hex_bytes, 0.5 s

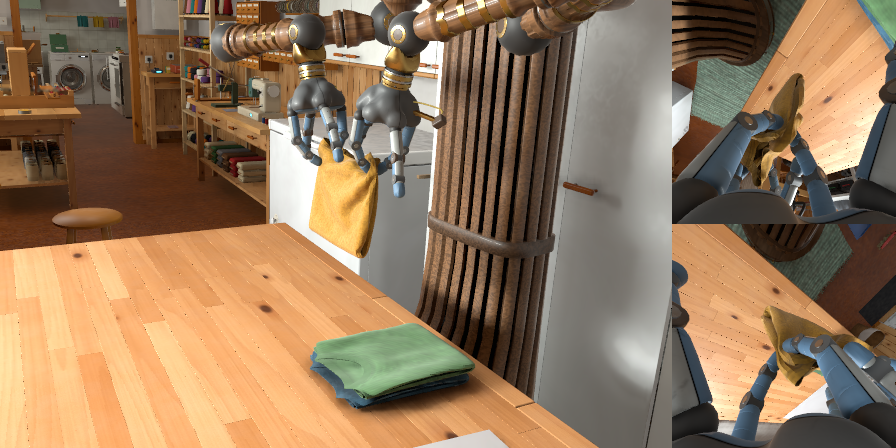R -20 294 1509, 15 97 -18, 28 -22 -93, 195, tips 0 -142 158, 12 -1 176, 0 120 173, -12 1 175. L 87 283 1386, -19 96 21, 26 25 -93, 195, tips 0 151 152, 13 -1 178, 0 -121 173, -10 1 176. Base. Camera 1440, 1 28 96, 100 -3 0

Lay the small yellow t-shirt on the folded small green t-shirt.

8027FE7FF8008008000008008008008008008008008008008008008008027FE7FF800800800000800800800800800800800800800800800800802835800
